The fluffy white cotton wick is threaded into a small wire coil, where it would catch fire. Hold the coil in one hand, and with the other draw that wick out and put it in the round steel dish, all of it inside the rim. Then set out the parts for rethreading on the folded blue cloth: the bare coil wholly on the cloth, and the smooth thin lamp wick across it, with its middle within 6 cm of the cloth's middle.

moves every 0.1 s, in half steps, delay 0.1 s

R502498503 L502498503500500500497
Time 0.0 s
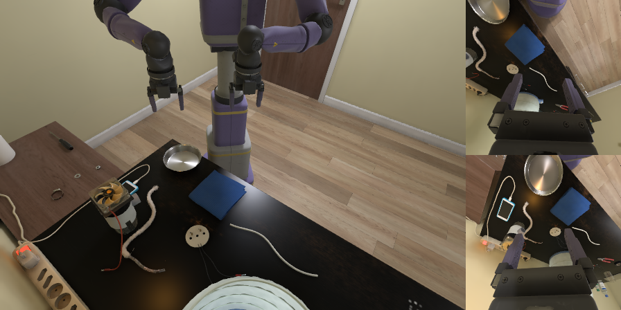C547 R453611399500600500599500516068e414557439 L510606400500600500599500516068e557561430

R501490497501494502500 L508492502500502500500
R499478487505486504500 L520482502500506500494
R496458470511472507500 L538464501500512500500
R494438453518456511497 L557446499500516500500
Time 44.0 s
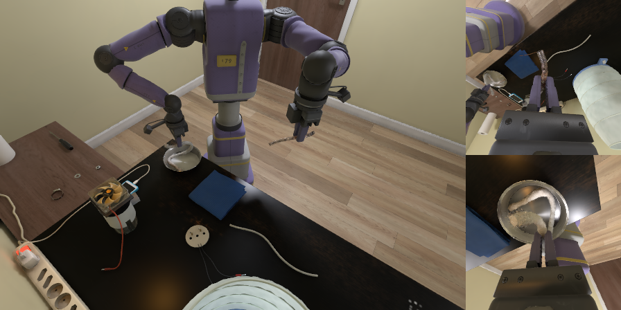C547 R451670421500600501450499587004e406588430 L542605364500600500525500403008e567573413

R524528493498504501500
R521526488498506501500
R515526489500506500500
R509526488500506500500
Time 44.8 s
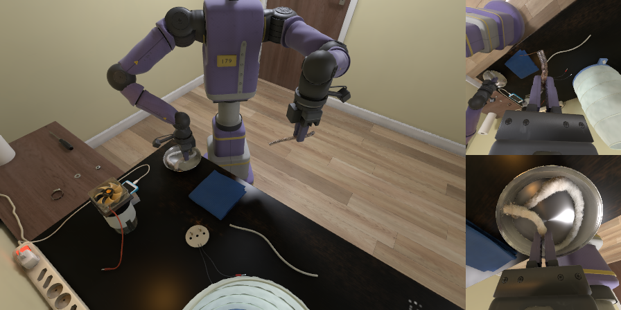C547 R456683415499600500459500591004e415598423 L542605364500600500525500403008e567573413

R501518490500518500500
R500512493497524499500
R502506499497530499500
R501502502500534500500
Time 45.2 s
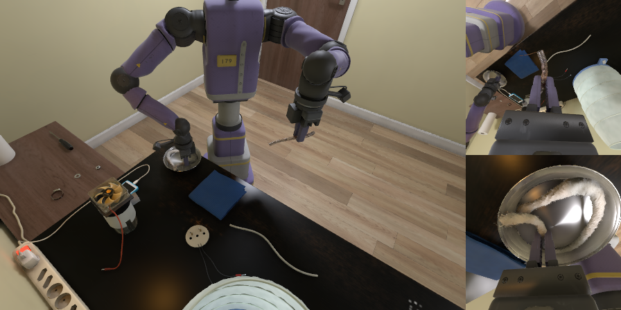C547 R456687412500600500474500597004e417601422 L542605364500600500525500403008e567573413

R502500503500536500500
R502498503500538500500
R502498503500538500500
R502500503499536498500
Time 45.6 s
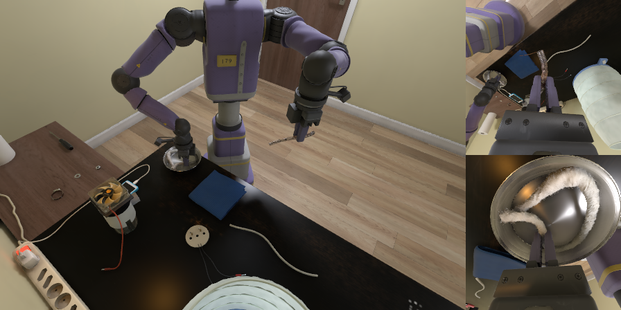C547 R457687413500600500502500600004e416602424 L542605364500600500525500403008e567573413

R502500503499534498500
R501498502500532500500
R500498504500524500500
R502498503500516500500
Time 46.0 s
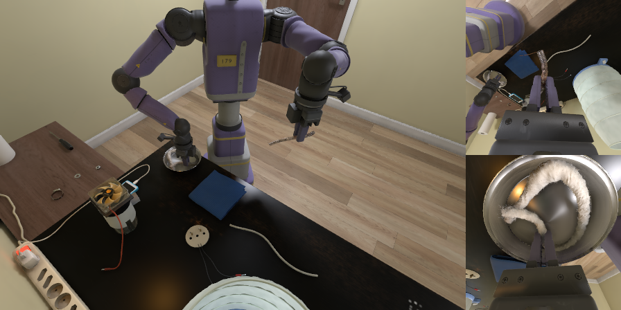C547 R457687413500600500527500596004e416603425 L542605365500600500525500403008e567573413

hold
hold
hold
R501500506499508498500
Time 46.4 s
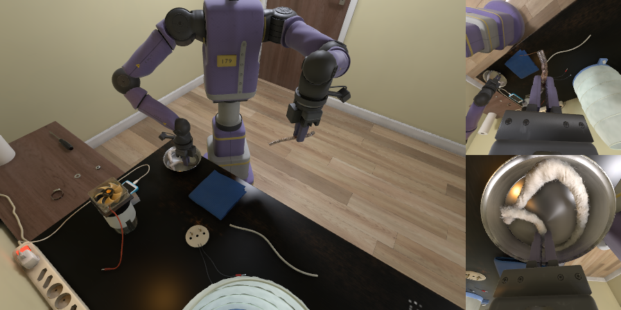C547 R457687413500600500532500595004e416603426 L542605364500600500525500403008e567573413

R502500511499516498500
R502498515497528499500
R502496520496538498500
R502498527497546495500
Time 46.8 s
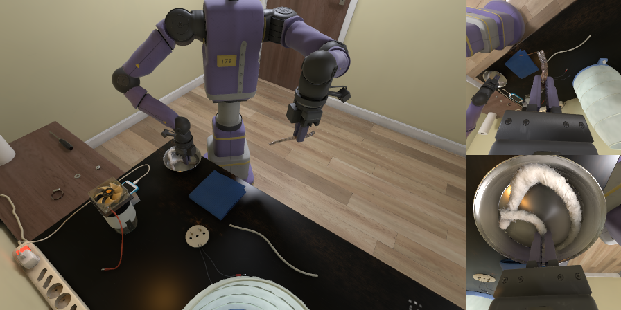C547 R457687415501600499547501588004e415603427 L542605364500600500525500403008e567573413

R503498529497550495500
R502498524498548497500
R501498522498544497500e496502509
R501498518496532498500
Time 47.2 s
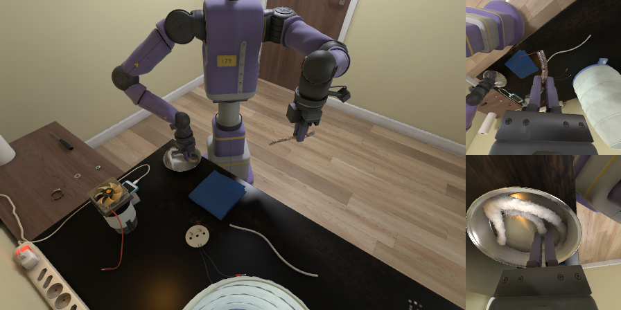C547 R457687420504600496573500569004e413604432 L542605365500600500525500403008e567573413

R501498513499520498500
R502500508500510500500
R502500503
R501498502
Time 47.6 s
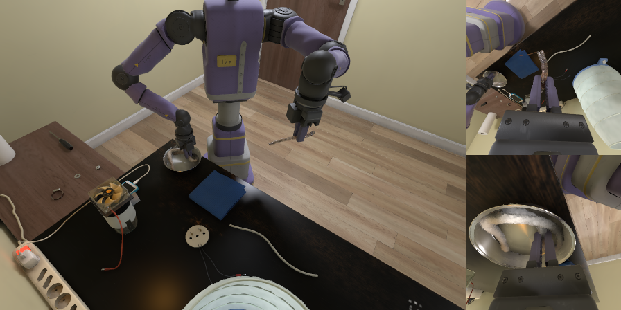C547 R457687422504600494584500555004e412604434 L542605365500600500525500403008e567573413

hold
hold
R500498500497500495500
R497494499496498489500
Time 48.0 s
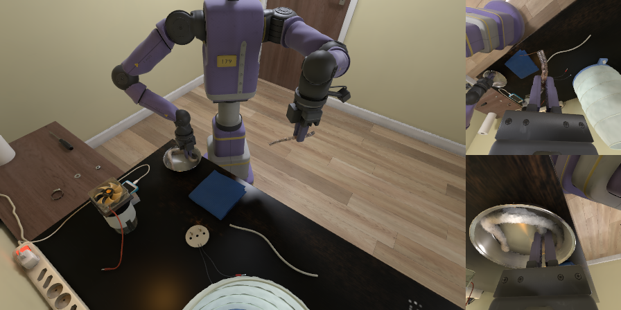C547 R457686422505600494584500555004e412604434 L542605364500600500525500403008e567573413

R496492498494498482500
R494490494492496474500
R492488493492496470500
R492486493491496468500
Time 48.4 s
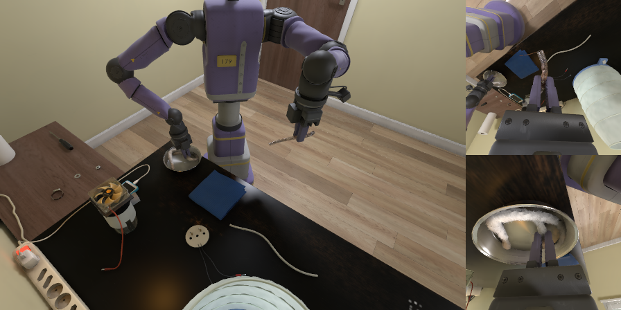C547 R456685421517598490582491557004e409600436 L542605365500600500525500403008e567573413

R492484493488494468500
R492484493489494469500
R490486494489494477500
R489490493485492486500
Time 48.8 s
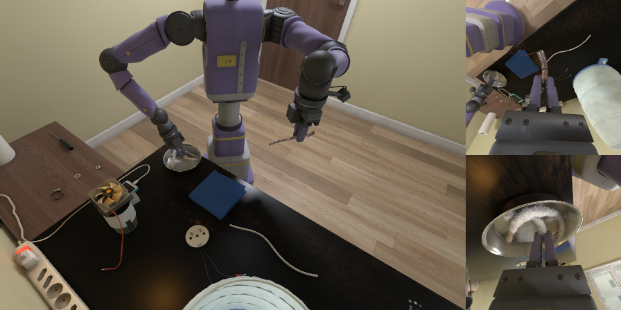C547 R454682418543589484575475562004e405593438 L542605365500600500525500403008e567573413

R488494491480488502500
R486496487478488513500
R484496484476488518500
R484498484475486521500
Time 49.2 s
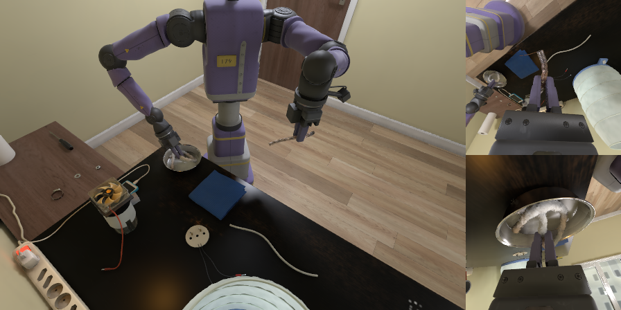C547 R450680415543587475569487571004e403592442 L542605365500600500525500403008e567573413

R484498484475486521500
R484496484475488521500
R484496484475488521500
R485496486475486521500
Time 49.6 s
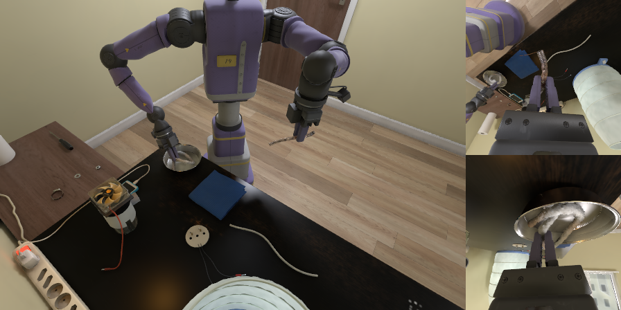C547 R447680411532587462561511578004e403593444 L542605364500600500525500403008e567573413

R490498490481482518500
R496500498486480512500
R502502508492474507500
R507502517497470502500
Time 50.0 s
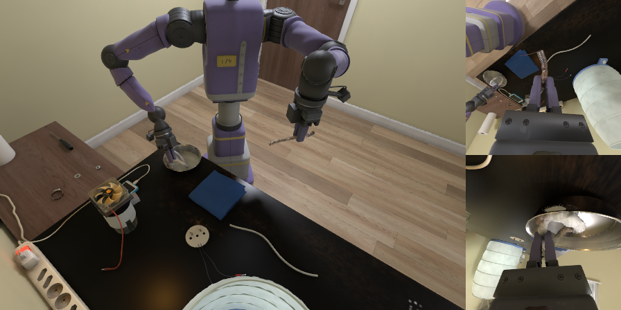C547 R445680409528585455547528583004e403594446 L542605365500600500525500403008e567573413

R509504520500470500500
R509504520504468500500
R508502518504468500500
R508502518502472499500
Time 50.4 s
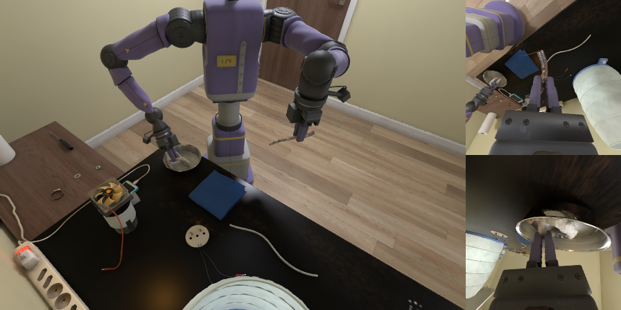C547 R446681412537585462529528592004e403593445 L542605365500600500525500403008e567573413

R506502515502480499500
R504502511500486500500
R502500508500492500500
hold
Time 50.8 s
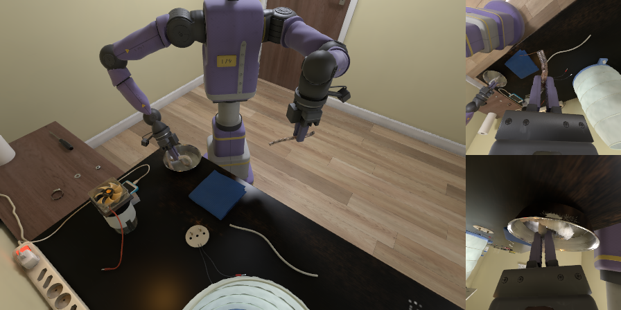C547 R448682414543585470513527595004e403593443 L542605364500600500525500403008e567573413

hold
hold
hold
hold
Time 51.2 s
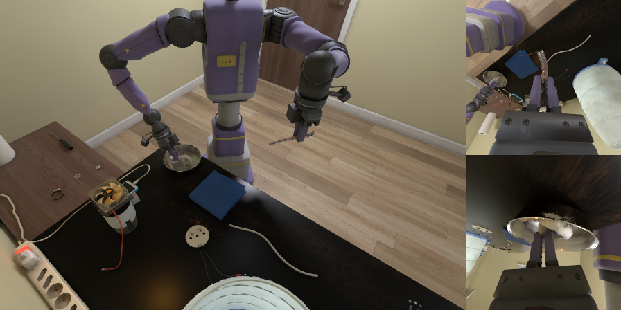C547 R448682415543585471512527596004e403593443 L542605365500600500525500403008e567573413

hold
hold
hold
hold
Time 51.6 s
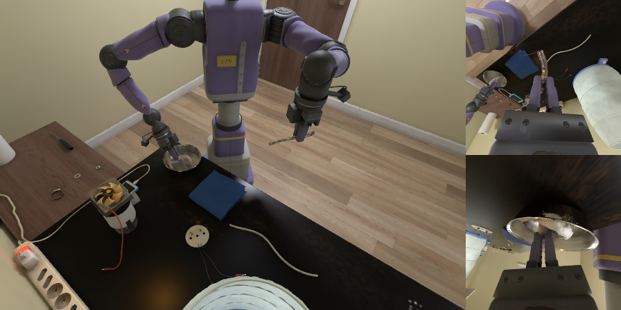C547 R448682415543585471512527596004e403593443 L542605365500600500525500403008e567573413

Re500502504
Re500504512
Re501506513
hold
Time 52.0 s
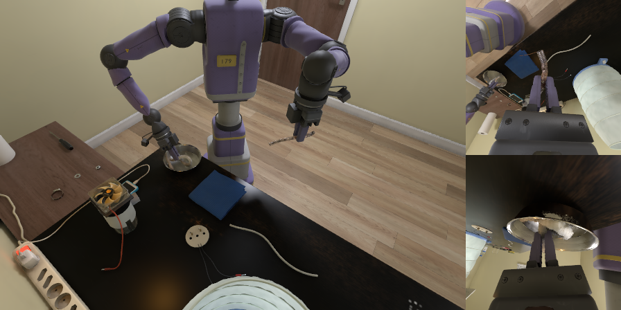C547 R448682415543585471512527596004e403593444 L542605365500600500525500403008e567573413

Re501506513
hold
Re502508515
Re502510520
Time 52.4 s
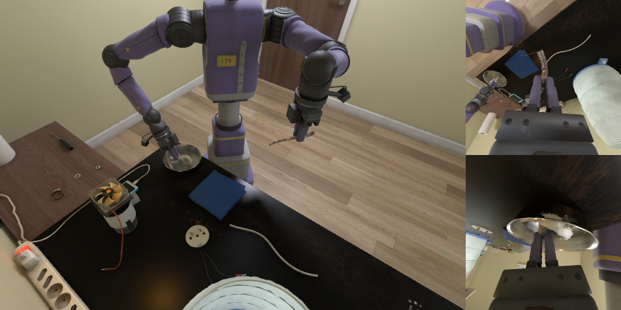C547 R448682415543585471512527596004e403594447 L542605365500600500525500403008e567573413

R503498505e503510521
Re505512520
R505498504503496501500e503506505
R506500506507494500500e500500484
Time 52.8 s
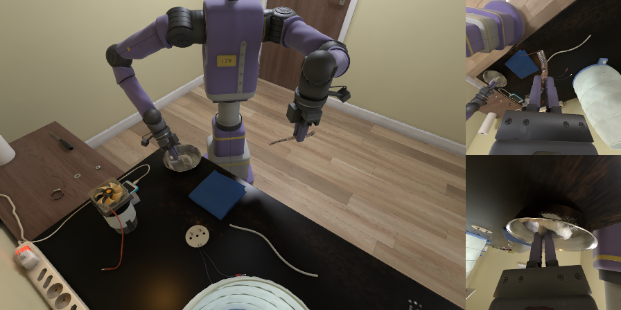C547 R448682415543585471512526596004e404596452 L542605365500600500525500403008e567573413

R507500508512488500500e499492462 L502500503
R507500508517482502500e501490453
R505498509522478501500e503494461
R509498511523476500500e506504471
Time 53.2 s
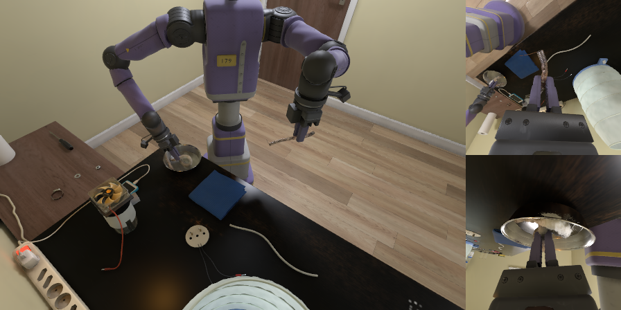C547 R449682416545588482504518598004e404595446 L542605364500600500525500403008e567573413

R511498512523478500500
R510498510521480504500
R509500508514484513500
R510502506508490521500
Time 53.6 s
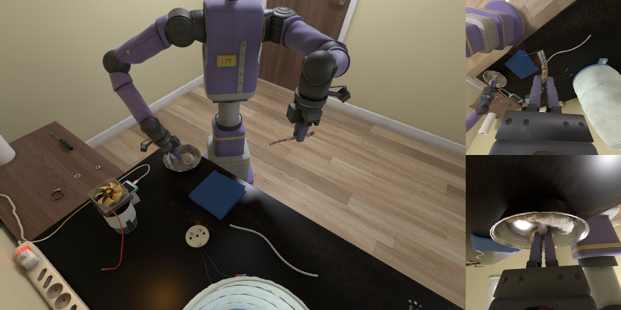C547 R450682417543590506485500599004e405596442 L542605365500600500525500403008e567573413

R509504504502494527500
R508504502496498530500
R511504503494500534500
R510504501492500535500
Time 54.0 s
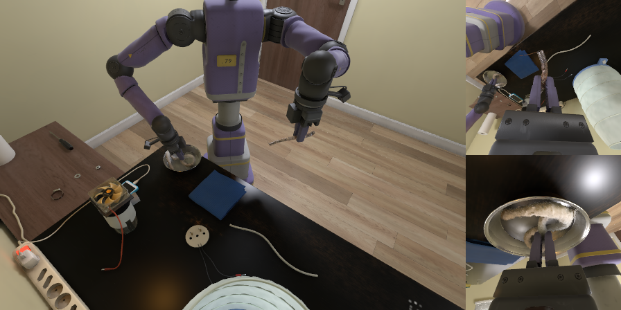C547 R452683418527596509482496598004e407600440 L542605365500600500525500403008e567573413

R507504500493498532500
R508502502494498529500
R508502502494500522500
R505500501496500514500
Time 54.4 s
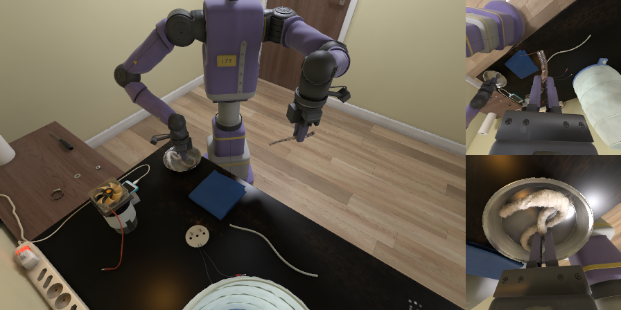C547 R454685418501600504482497598004e412606439 L542605365500600500525500403008e567573413

R501500502500500507500
R501498502499500503500
hold
hold
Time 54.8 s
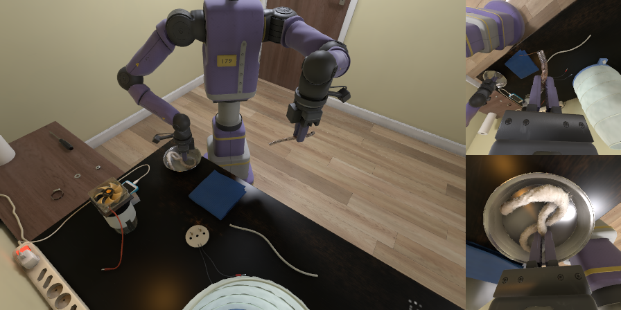C547 R454685418496600502482497598004e414609439 L542605365500600500525500403008e567573413

R501500502500500500510
hold
hold
hold
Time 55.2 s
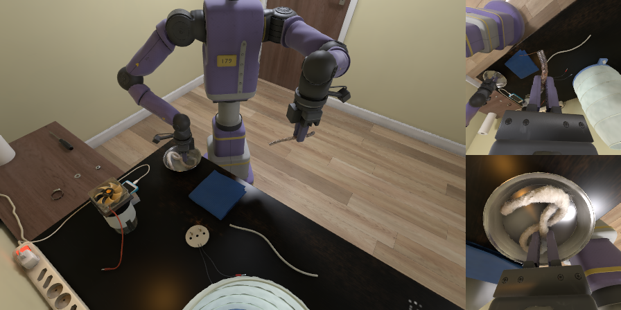C547 R454685418496600503482497598014e414609439 L542605365500600500525500403008e567573413

hold
hold
hold
hold
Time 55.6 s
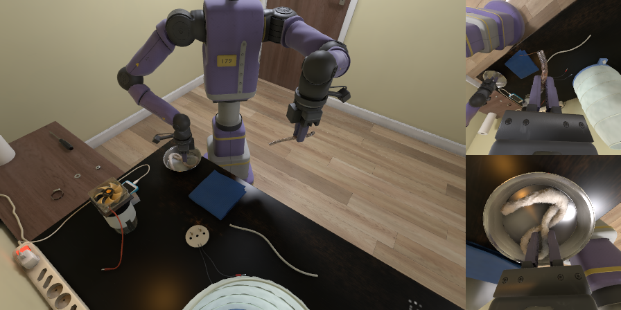C547 R454685418496600503482497598014e414609439 L542605365500600500525500403008e567573413

hold
R500498504
hold
R498496504
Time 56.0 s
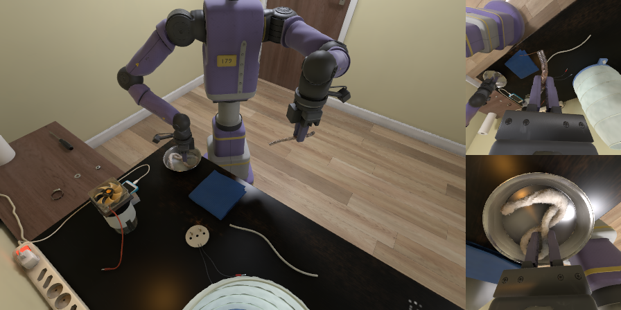C547 R454685418496600503482497598014e414608439 L542605365500600500525500403008e567573413

R496494505
R494494506
R492492507502500499505
R492488507
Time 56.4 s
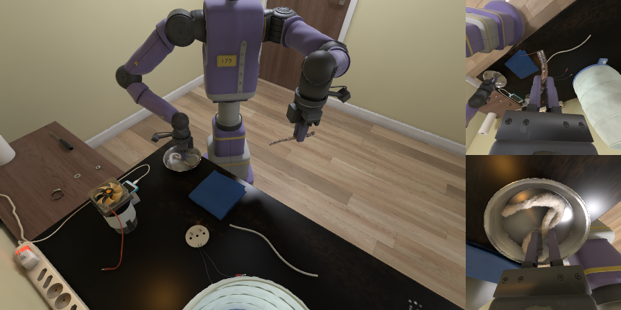C547 R453684419496600503482497598014e413607440 L542605365500600500525500403008e567573413

R494484506500500500508
R498480504
R499474503501500502507
R501466502500502500500
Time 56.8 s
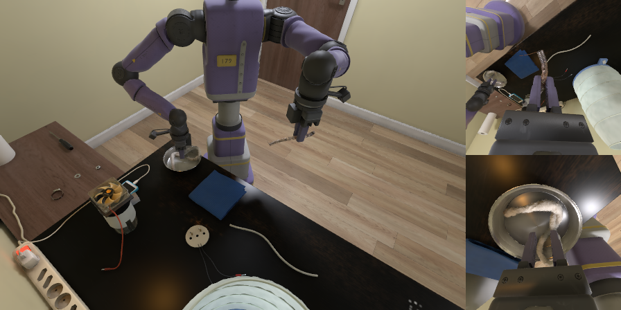C547 R452680419496600503482496598029e410605440 L542605365500600500525500403008e567573413

R501460502497506499504
R502452503496512498500
R502444503497520495500
R501448502498520497500
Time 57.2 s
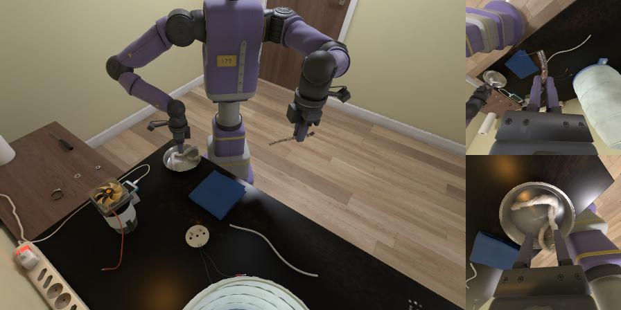C547 R452672419497600502487498599033e407600439 L542605365500600500525500403008e567573413

R501462502498516497500
R501480502499510498500
R501492502
hold
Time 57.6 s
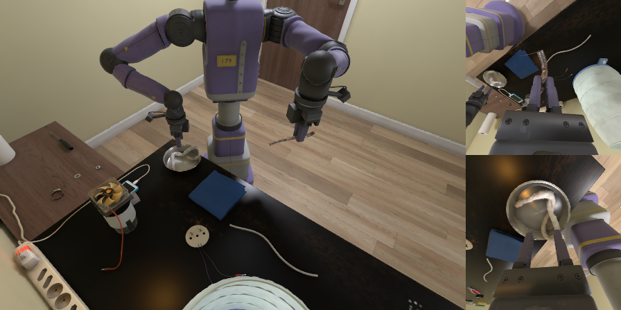C547 R452663419500600501499499600033e405594439 L542605365500600500525500403008e567573413

hold
R505506509497492499493
R511514515497482499487
R517526522500470500500
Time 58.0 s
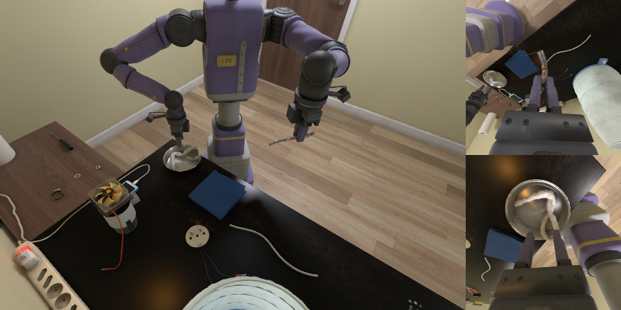C547 R452664420500600500495500600023e405594439 L542605365500600500525500403008e567573413

R522536529500462500500
R521540527498464501500
R517538522498470501500
R512536514500482500500
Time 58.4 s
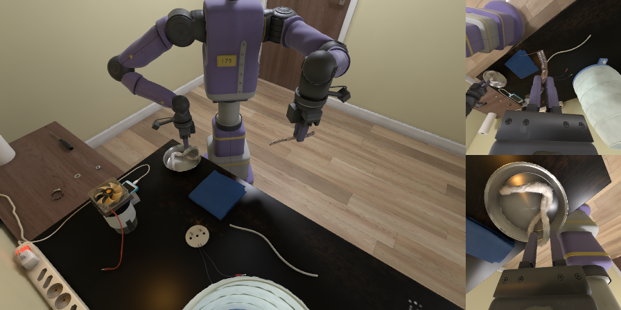C547 R456673425500600500470500595020e408601441 L542605365500600500525500403008e567573413

R506534506500492500500
R502528503
R499522503499500498479
R501516502
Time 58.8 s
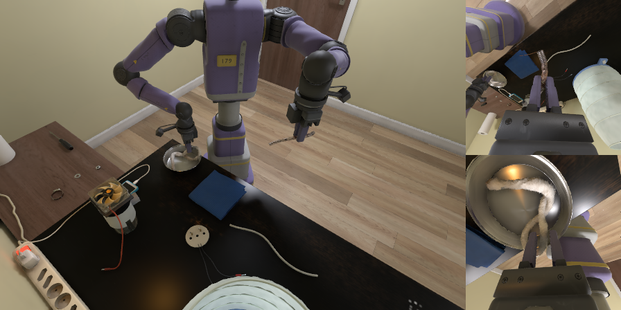C547 R457679426500600500464500593020e411605442 L542605365500600500525500403008e567573413

R501508502
R501502502
hold
hold
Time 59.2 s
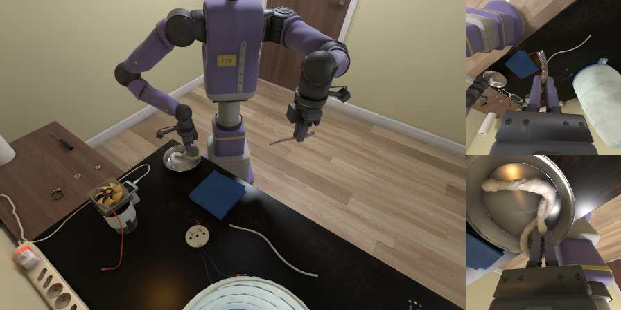C547 R457682426501600500464501593004e411606442 L542605365500600500525500403008e567573413

hold
hold
hold
hold
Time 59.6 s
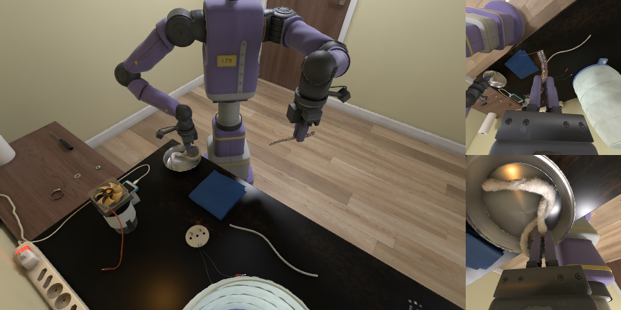C547 R457682426501600500464501593004e411606442 L542605365500600500525500403008e567573413

R499498503501504497500
R499498503501510495500
R498498501503516489500
R497496499503522485500
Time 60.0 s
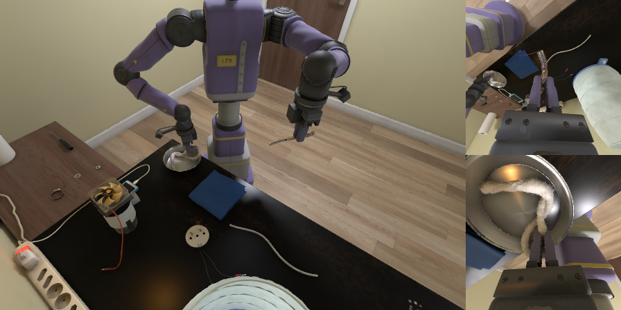C547 R457682426504600501469501595004e410606442 L542605365500600500525500403008e567573413

R496496500505526481500
R496496500507528480500
R495494499505528481500
R496494498506530483500
